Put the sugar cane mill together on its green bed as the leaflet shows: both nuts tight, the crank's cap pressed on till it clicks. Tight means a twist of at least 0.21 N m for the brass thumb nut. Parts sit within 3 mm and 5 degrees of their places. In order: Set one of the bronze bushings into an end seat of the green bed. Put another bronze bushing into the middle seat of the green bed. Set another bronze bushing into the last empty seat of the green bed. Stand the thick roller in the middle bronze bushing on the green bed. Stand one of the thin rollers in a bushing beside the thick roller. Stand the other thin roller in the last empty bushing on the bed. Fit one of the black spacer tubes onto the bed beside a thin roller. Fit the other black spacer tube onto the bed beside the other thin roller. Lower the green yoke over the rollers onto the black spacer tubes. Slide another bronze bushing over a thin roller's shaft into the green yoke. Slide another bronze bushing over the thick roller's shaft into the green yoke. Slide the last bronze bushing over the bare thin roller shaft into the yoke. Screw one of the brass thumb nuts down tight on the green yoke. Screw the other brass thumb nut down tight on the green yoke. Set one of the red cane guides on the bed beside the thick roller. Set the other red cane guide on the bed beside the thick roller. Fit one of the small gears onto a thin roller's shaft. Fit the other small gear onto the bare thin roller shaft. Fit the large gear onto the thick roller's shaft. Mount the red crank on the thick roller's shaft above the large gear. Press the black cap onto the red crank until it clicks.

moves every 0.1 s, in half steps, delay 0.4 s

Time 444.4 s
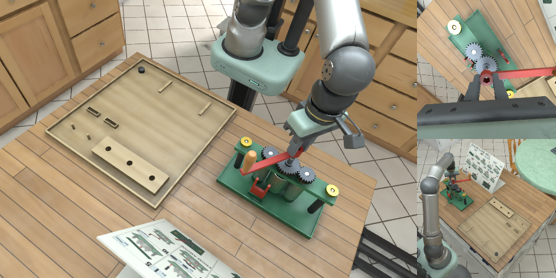C554 R564629339501600500410501457023e556546426

hold
R500502500
R500506500500500502500
R500508500501500504500
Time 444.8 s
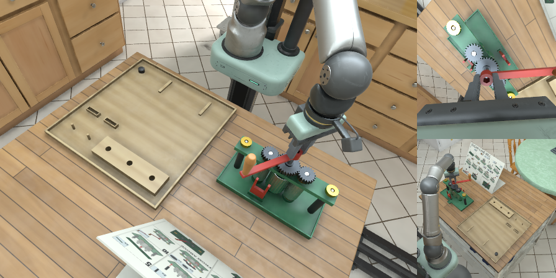C554 R564631339501600500409501458023e557547426

R500508500
R500508500
R500510502
R500510500
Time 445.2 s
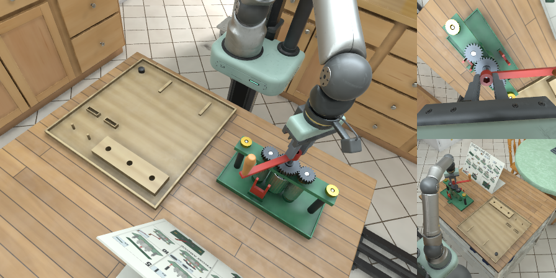C554 R564632339500600500409500458023e557547425

R500510500
R500510502
R500510502
R500510500
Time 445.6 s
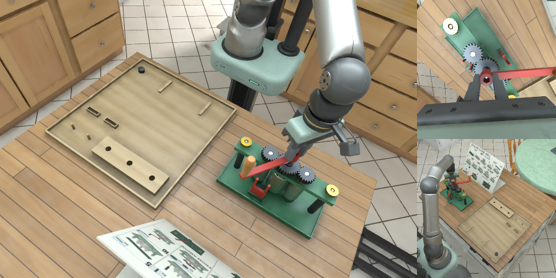C554 R564634339499600500409499458023e557547425

R500510500
R500510502
R500508502
hold
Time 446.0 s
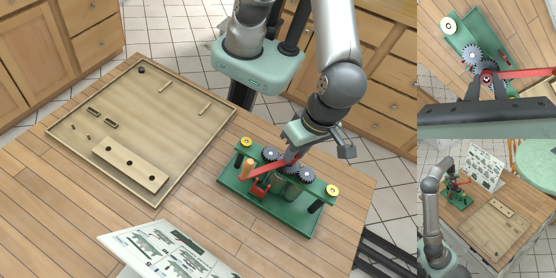C554 R564636339499600500409499458023e557548424

R498502500
hold
hold
R500500500500490502500
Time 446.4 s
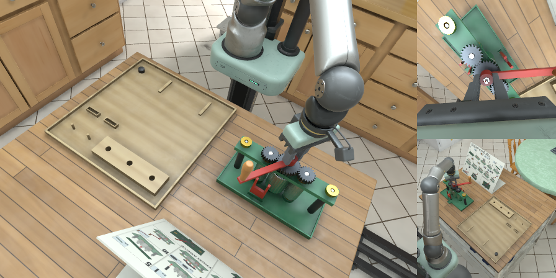C554 R564638339499600500409499458023e557548424

R500498500500480502500
R500498500500490502500
R500498502500506502500
R500498502500508502500
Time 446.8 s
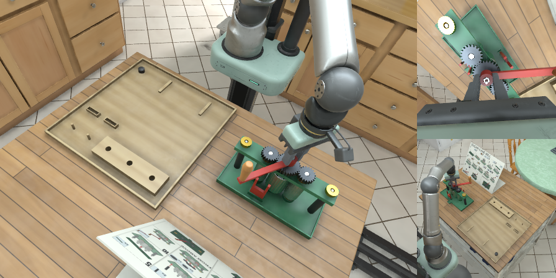C554 R564638339499600500410499457023e557548423

hold
hold
R500500500500500500512
hold
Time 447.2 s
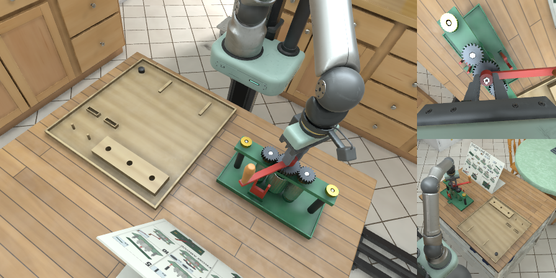C554 R564638339499600500412499453023e557548423

hold
hold
hold
hold
R498470502
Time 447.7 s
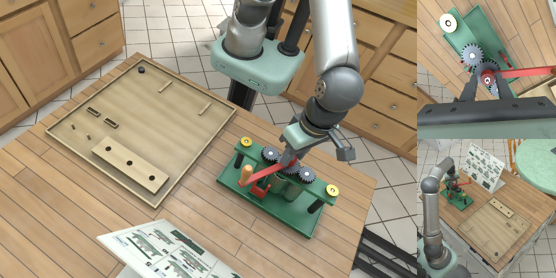C554 R564638339499600500411499454035e557548423

R493442507
R471444531
R446464554
R431482570
R428494575
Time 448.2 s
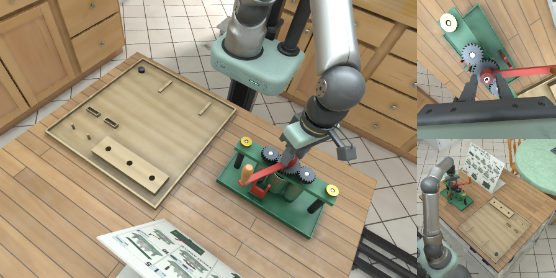C554 R564636339498600500411499454035e557548424

R425500577
R425500577
R425500577
R425500577
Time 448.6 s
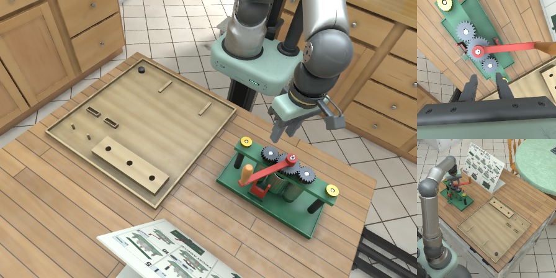C554 R556627347499600500411499454035e552540435

R426498575
R426498575
R425500577
R427502577500500498500
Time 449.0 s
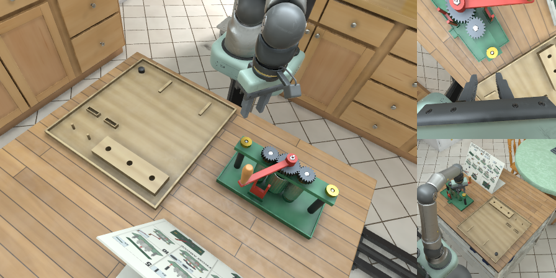C554 R540627364499600500411499454035e548534450

R428512573
R429524571
R431534570
R431540570
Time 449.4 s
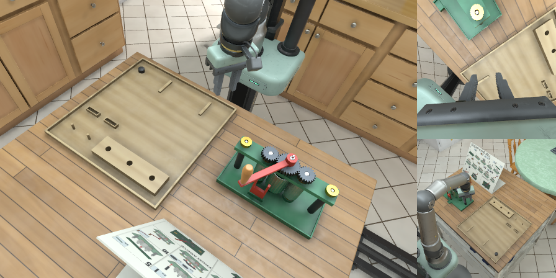C554 R521627384499600500411499454035e545530462

R431544570
R433544568
R433544568
R431544570
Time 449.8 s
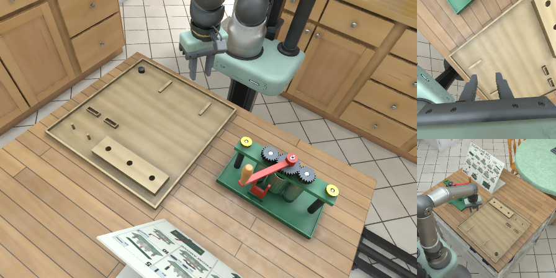C554 R505632400500600500411500454035e544529469

R431544570
R433542568
R435542569
R433542570
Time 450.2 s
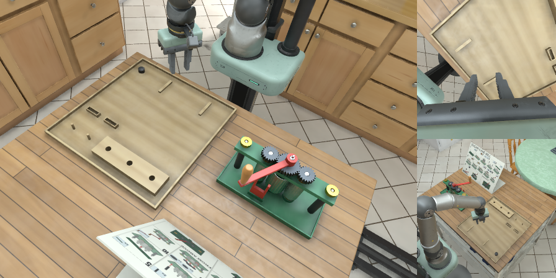C554 R490642415500600500411500454035e540529468

R431544568e451518468
R431544568
R438542563
R445542558
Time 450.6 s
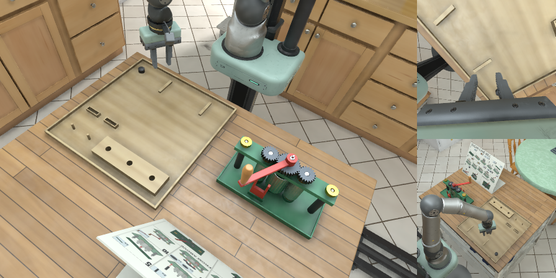C554 R475651431500600500411500454035e533531464

R462542539
R480536520
R492520509
R497506504
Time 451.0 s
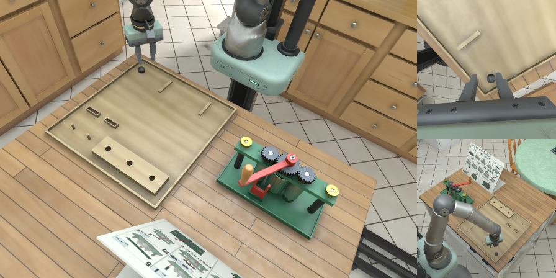C554 R461661445500600500411500454035e521536458

hold
hold
R500524498
R502548498
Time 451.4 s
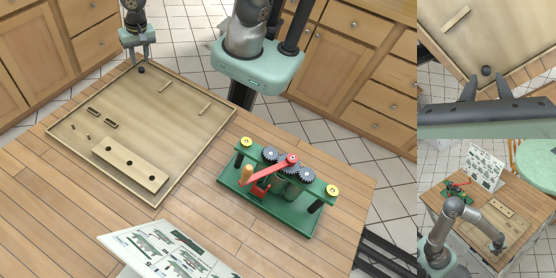C554 R455668451500600500411500454035e512539456

R500546500
R500528500
R500514500
hold
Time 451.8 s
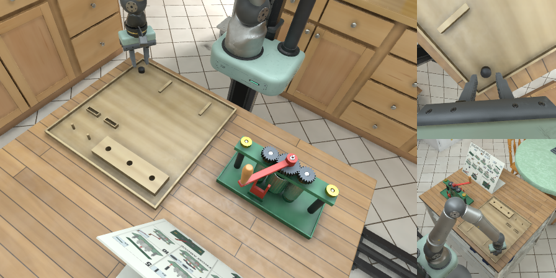C554 R455672451500600500411500454035e510540456

hold
hold
R500500500500500500465
hold
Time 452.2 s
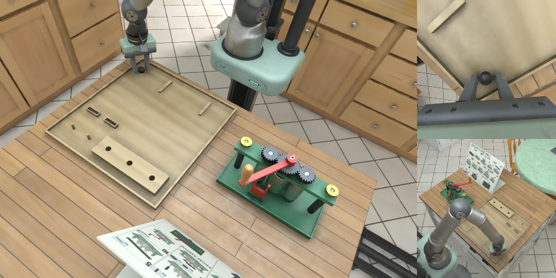C554 R455678451500600500411500454035e505544454

hold
hold
hold
hold
R507472493
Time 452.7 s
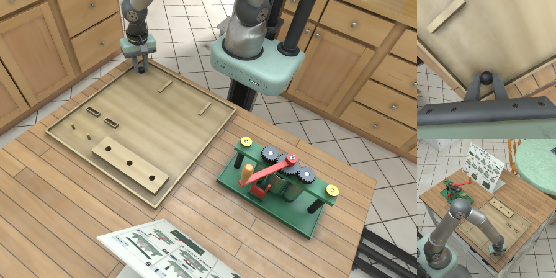C554 R455678451500600500411500454023e505544454

R515444485
R530428471
R541426457
R549422451
R549422451
R547424450
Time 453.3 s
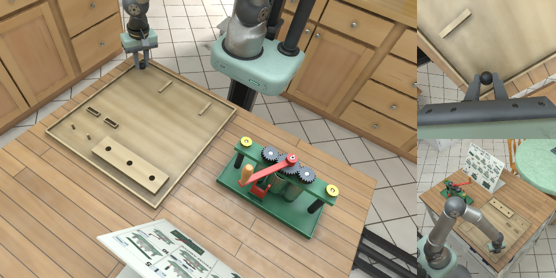C554 R458670449499600500411499454023e511540455

R547424450
R549424451
R551424449
R554432446
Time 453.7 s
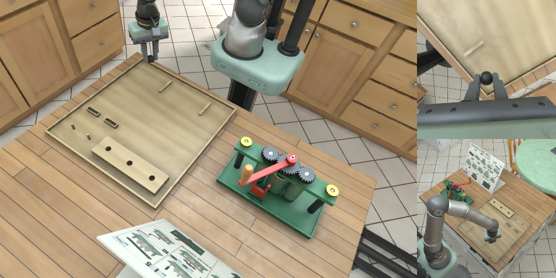C554 R468652438499600500411499454023e528533462

R557442440
R564466433
R570488426
R572500425
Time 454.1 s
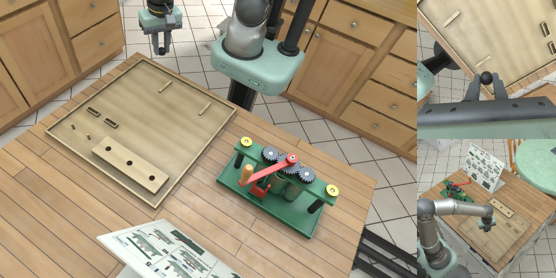C554 R479636427499600500411499454023e539529472

R572502425
R572500425
R572500425
R574500425
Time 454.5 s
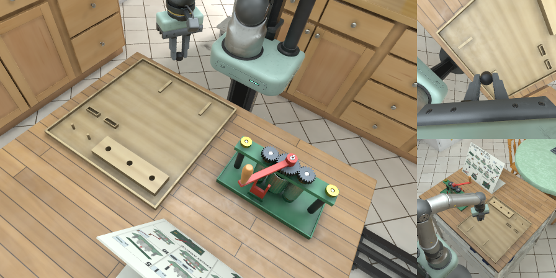C554 R491629414499600500411499454023e543528475

R574500425
R572500425
R572502425
R572502425e513512445
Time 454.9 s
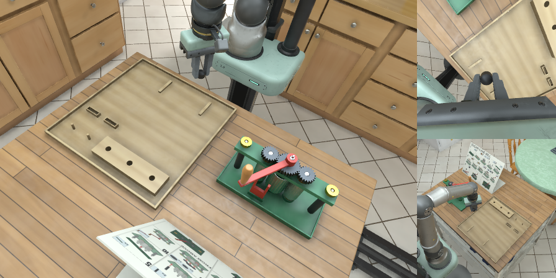C554 R509629395499600500411499454023e544529469

R572500425e517516444
R572500425
R572500425
R572500425
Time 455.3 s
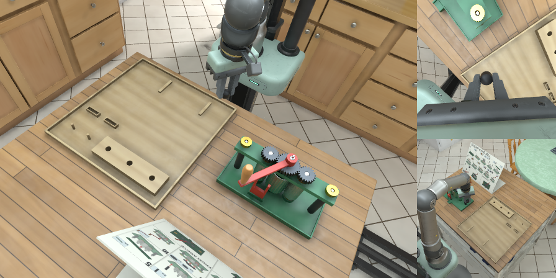C554 R526630378499600500411500454023e545531459

R574500427
R572500427
R570502428
R562502437
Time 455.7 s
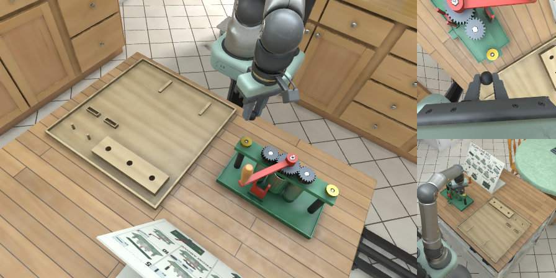C554 R542629362499600500411500454023e548535446

R549504449
R534508464
R521512478
R510508490
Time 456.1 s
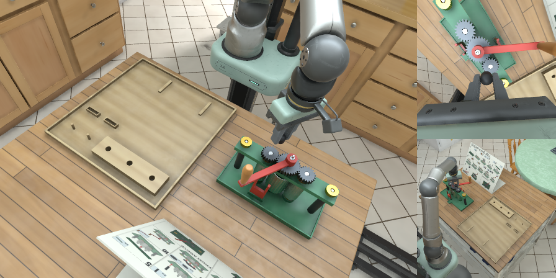C554 R558630346499600500411500454023e553542433

hold
hold
hold
R500502502
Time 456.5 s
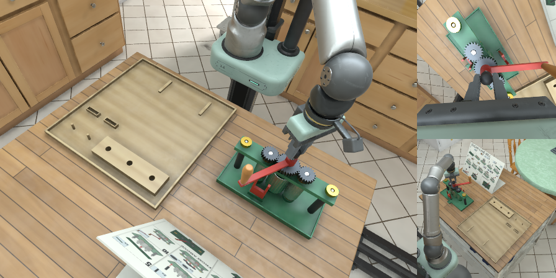C554 R564631339499600500411500454023e556547425

R499506504
R499508504
R500508502
R500508500
R500508500
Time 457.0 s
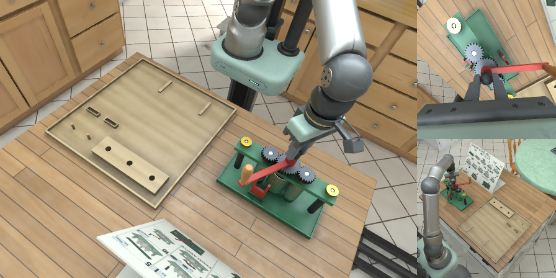C554 R564632339500600500411500454023e556547425

R500510500
R500510500
R500510500
R500512500
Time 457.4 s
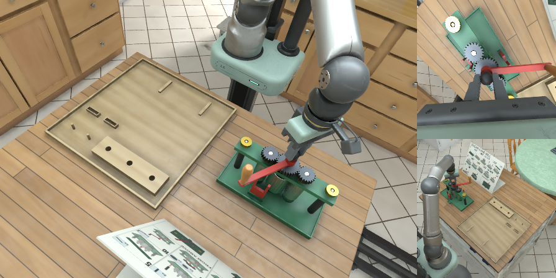C554 R564633339500600500411499454023e556547425

R500514500
hold
hold
R500504502
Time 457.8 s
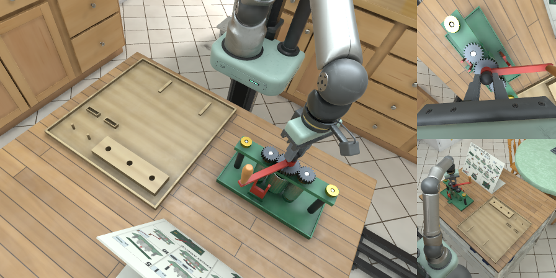C554 R564635339500600499411499454023e556547425

R500498502
hold
R500496500500500500500
hold
hold
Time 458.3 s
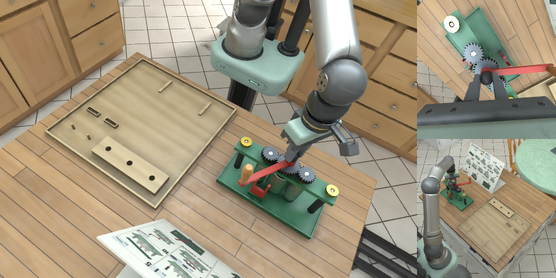C554 R564635339500600500411500454023e556547425

R500500500
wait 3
R500500502500500500522
hold
R500500500
hold
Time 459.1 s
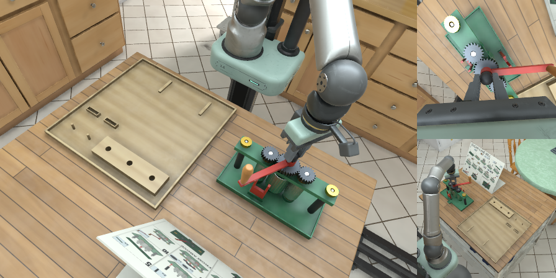C554 R564635339500600500411500454023e556547424

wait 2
R500468502
R503436505
R511414516
R520410531
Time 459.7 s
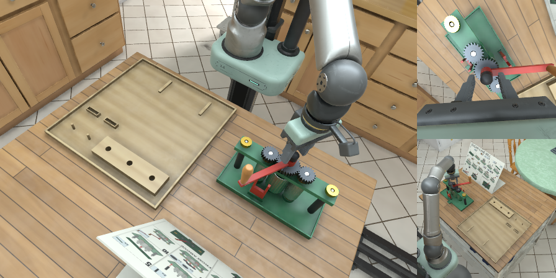C554 R564635339500600500411500454045e556547425

R528410544
R531420549
R520454533
R508486512
